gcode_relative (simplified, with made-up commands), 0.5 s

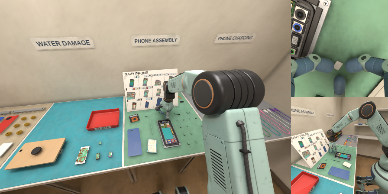R 512 -26 7, 0 0 -100, 100 -10 0, 20, tips 0 -18 132, 15 9 133, -16 9 133. Base. Camera 64 196 576, 76 -12 -64, -16 -99 0

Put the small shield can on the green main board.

G91 G1 X0.1 Y0.0 Z-7.7 A0.0 B0.0 C0.0 S20.1
